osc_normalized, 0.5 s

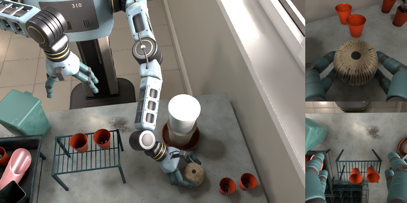R 494 33 314, 0 0 -100, 0 100 0, 112, tips 19 -66 131, 19 66 131, -19 66 131, -19 -66 131. L 708 375 41, 37 70 -61, 88 -47 0, 64, tips 19 40 131, 19 -41 131, -19 -41 131, -19 40 131. Camera 993 212 905, -57 7 -82, 13 99 -1

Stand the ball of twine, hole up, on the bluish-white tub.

[0.000, 0.000, 0.000, 0.000, 0.000, 0.000, -1.00, 0.000, 0.000, 0.000, 0.000, 0.000, 0.000, 0.000, 0.000, 0.000, 0.000, 0.000, 0.000, 0.001, 0.000, 0.158, 0.000, 0.000, 0.000, 0.14, 0.000, -0.028, -0.003, 0.000, 0.041, -0.009, 0.000, 0.040, -0.009, 0.000, -0.034, -0.009]
